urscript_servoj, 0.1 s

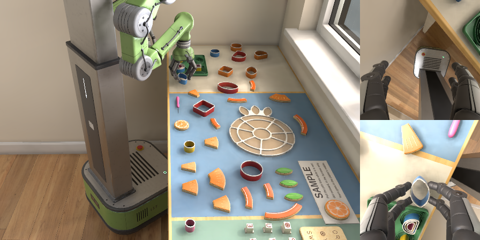R joints -16 -60 48 123 124 143 -23, 227 -156 39, 0 0 -100, -95 30 0, 32, tips 18 -24 146, 18 24 146, -18 24 146, -18 -23 146. L joints -4 -68 62 118 121 147 -138, 239 185 67, 0 0 -100, 11 -99 0, 126, tips 18 74 147, 18 -74 147, -18 -74 147, -18 74 147. Torso joints 687. Base. Camera -647 -1241 825, 50 63 -60, 79 -61 2
servoj([-0.2742, -1.0514, 0.8411, 2.1398, 2.1593, 2.4994, -0.4000]) # right
rq_move(191) # right
set_thumb([0.018, -0.024, 0.146]) # right
set_index([0.018, 0.024, 0.146]) # right
set_middle([-0.018, 0.024, 0.146]) # right
set_ring([-0.018, -0.023, 0.146]) # right
servoj([-0.0695, -1.1784, 1.0737, 2.0608, 2.1145, 2.5600, -2.4165]) # left
rq_move(0) # left
set_thumb([0.018, 0.074, 0.147]) # left
set_index([0.018, -0.074, 0.147]) # left
set_middle([-0.018, -0.074, 0.147]) # left
set_ring([-0.018, 0.074, 0.147]) # left
set_torso([0.687])
set_base([0.000, 0.000, 0.0000])

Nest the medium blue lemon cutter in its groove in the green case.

servoj([-0.3158, -1.0340, 0.8916, 2.1273, 2.0603, 2.6235, -0.4360]) # right
rq_move(196) # right
set_thumb([0.018, -0.024, 0.145]) # right
set_index([0.018, 0.022, 0.145]) # right
set_middle([-0.018, 0.022, 0.145]) # right
set_ring([-0.018, -0.020, 0.145]) # right
servoj([-0.0694, -1.1600, 1.0495, 2.0679, 2.1128, 2.5616, -2.4185]) # left
set_torso([0.689])
set_base([0.000, 0.000, -0.0001])
